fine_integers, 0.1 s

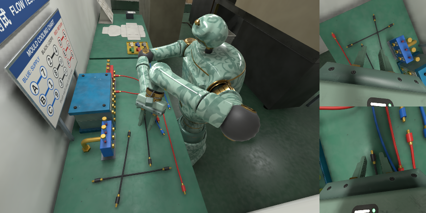R 406 8 71, -2 -46 -89, -100 3 0, 34. L 445 305 297, 29 37 -88, 78 -62 0, 34. Base. Camera 493 646 790, -19 -65 -74, -98 19 9
40597,798,7115,19177,-19818,4683,3427,44480,30489,29653,-25768,-12438,-6433,3352,0,0,0

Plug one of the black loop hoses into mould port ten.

40937,986,4471,19193,-19799,4684,3427,44486,30500,29642,-25767,-12438,-6432,3352,0,4,0
